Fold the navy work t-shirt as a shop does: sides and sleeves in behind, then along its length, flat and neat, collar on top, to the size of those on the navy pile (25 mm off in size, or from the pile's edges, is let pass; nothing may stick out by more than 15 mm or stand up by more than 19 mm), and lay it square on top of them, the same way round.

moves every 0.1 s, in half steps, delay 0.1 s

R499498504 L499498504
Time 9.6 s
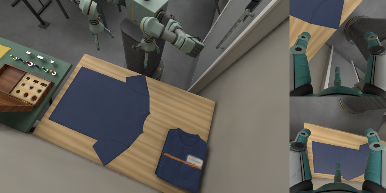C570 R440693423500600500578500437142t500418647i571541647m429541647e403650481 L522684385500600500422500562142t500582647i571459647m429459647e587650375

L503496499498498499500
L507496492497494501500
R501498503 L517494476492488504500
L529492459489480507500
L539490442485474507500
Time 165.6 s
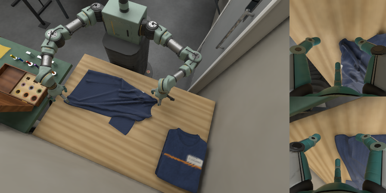C570 R368737336494598480591514539100t500443647i551529646m450529647e374675417 L551736337500600501489501401099t500557647i550471647m450471647e601681384

B442500500
B445500500
B454500500
B469500500
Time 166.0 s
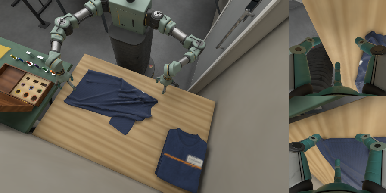C570 R376736357494598480591514539100t500443647i551529646m450529647e383676437 L559735358500600500489500401099t500557647i550471647m450471647e609681404

B485500500
hold
hold
hold
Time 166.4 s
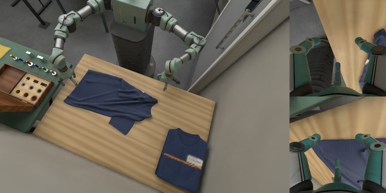C570 R377737357494598480591513539100t500443647i551529646m450529647e385676440 L559736358500600501489501401099t500557647i550471647m450471647e609681407

hold
hold
hold
hold
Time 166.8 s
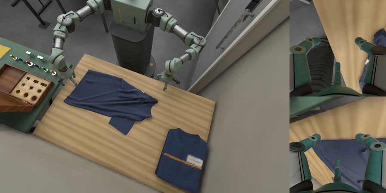C570 R377736358494598480591514539100t500443647i551529646m450529647e384675441 L559735359500600500489500401099t500557647i550471647m450471647e610681408

hold
hold
hold
hold
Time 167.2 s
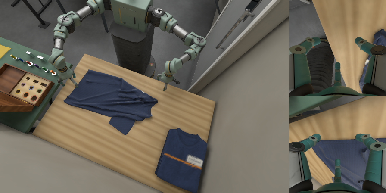C570 R377737358494598480591514539100t500443647i551529646m450529647e384675441 L559736359500600500489500401099t500557647i550471647m450471647e610681408

hold
L497496501500502500500
R501498504i499499500 L494494500500504500500
R502496505 L487490500500510500500
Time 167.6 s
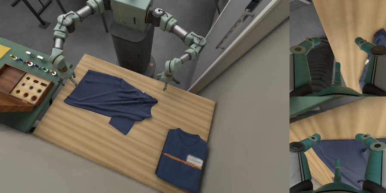C570 R377737358494598480591514539100t500443647i551529646m450529647e384675441 L559735359500600500488500401099t500557647i550471647m450471647e610681408

R504494506 L481488500500514500500
R506492508503500499500t500504500i495497501m504497500 L473484497500522500500
R506490508t500501499i499500500m501499499 L466480494500526500500t500499500i499500500m501500500
R507488509504500499500t500503500i495498500m504498500 L460476493498532499500
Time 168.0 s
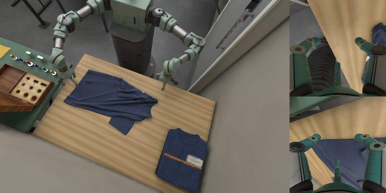C570 R378736359494598481591513539094t500445647i548527647m452527647e384675441 L555733358500600501477501403099t500557647i550471647m450471647e607680405

R509488510503500499500t500499500i501500500m500500499 L455474491498538499500t500498500
R511488510504500499500i501500500 L451472489500542500500t500499500i499501500m501501500
R511488512i501500500m501500500 L446472490500544500500t500500499
R511488510505500498500t500501500m500500501 L446472490500544500500t500497500i494503500m505503500
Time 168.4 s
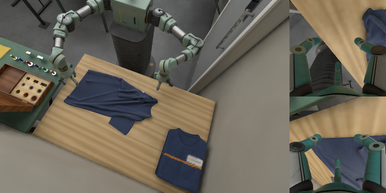C570 R380734360494598483591512539094t500444647i548527647m453527646e384673441 L546729356500600501453501412097t500556646i549472647m451472647e602677400

R511488510t500500499m501499501 L446474490498544499500t500499500i499501500m501501500
R513488511505500498500t500504500i495497500m506497500 L446476490500544500500t500497500i495503500m505503500
R512490513t500502500i499499500m501499500 L446478490500544500500t500501500i501500500m499500500
R511490512504500499500t500504501i495497500m504498500 L446478490500544500500t500501500
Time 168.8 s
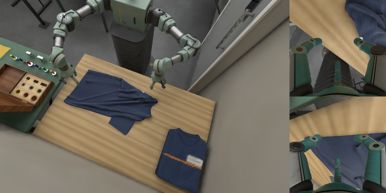C570 R382733361496599486591510539088t500447647i545526647m456526647e385672441 L538726353500600501432501427090t500554647i546474647m454474647e595674396

R511492512t500501500i500501500m499501500 L446480490499542502500t500501500m499499500
R511492512505500498500 L446482492499544502500t500499500
R511492512i501501500m499500500 L446484492500544500500t500499500i499500500m501500500
R511492512505500498500 L446486492498544499500t500496500i494503500m506503500
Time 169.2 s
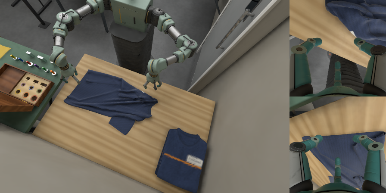C570 R383732362496599488591508540088t500448647i545526647m455526647e385671441 L530723352500600501417500444092t500554647i547473647m453473647e588671392

R511492512t500501500i499499500m501499500 L446488490498542499500t500499500i499500500m501501500
R512494513504500499500t500504500i495497500m506497500 L446492492498544499500t500496500i495503500m505503500
R512496513504500499500t500502500i499499500m501499500 L446494492500544500500t500499500i501499500m499499500
R511496512t500504500i495497500m505498500 L446496492500544500500
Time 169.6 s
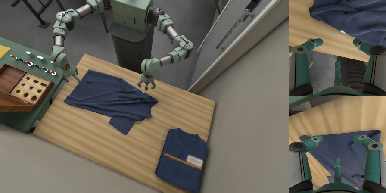C570 R385731364497599490591507540082t500450647i542525647m458524647e385670441 L521722350501600500406501466084t500551647i543475647m457475647e580669388

R511496512503500499500t500501500i501500500m499501500 L446496492499544502500i501499500m499499500
R511496512503500499500 L446498492499544502500
R512498513503500499500i501501500m499501500 L446498492500544500500t500499500i499501500m501501500
R512498513503500499500 L446498492500544500500t500495500i495504500m505504500
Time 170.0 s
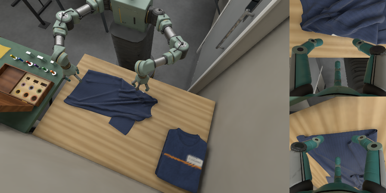C570 R387731366498600492592505540081t500451647i542524647m458525647e385669441 L510722348500600500400500495085t500551647i544474647m456474647e572668385

R511498512503500499500t500501500i499499500m501499500 L446498492500544500500t500498500i499501500m501501500
R510498514503500499500i499500500 L448498492499542502500t500496500i495503500m505503500
R512498515503500499500i499499500 L447498494500542500500t500501500i501499500m500499500
R512500515503500499500t500504499i494497499m505497499 L447498494498544499500t500501500
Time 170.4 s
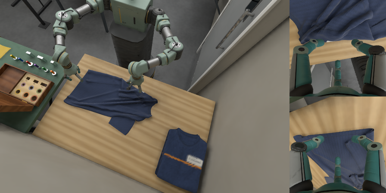C570 R389731367498600494592504540080t500452647i542524647m458524647e384669442 L503722346500600501401500517078t500548647i540477647m460477647e563666383

R512500513503500499500t500501500i499499500m501499500 L445500494498544499500t500500499i501499500m499499500
R512500513503500499500t500505499i495497499m506497499 L446500492497544501500t500499500
R512498513503500499500t500500501i501500500m499501500 L446500492499544502500t500499500m500501500
R512498513504500499500 L445502494500544500500t500496500i495503499m505504499
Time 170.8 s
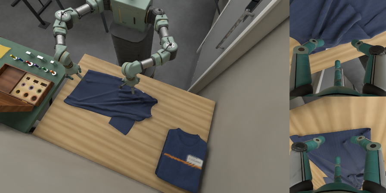C570 R391731369499600495592503540071t500456646i538522646m462522646e384669442 L493723345500600500409500541079t500548646i542476647m459476647e554665382

R512500513m498501500 L445502494500544500500t500498500i498501500m501501500
R512500513 L445504494500544500500t500496500i495503500m505503500
R512502513503500499500t500502499i499499500m501499500 L445504494499544502500t500499500i499501500m501500500
R512500515t500501499i499500500 L445504494499544502500i501500500m500499500
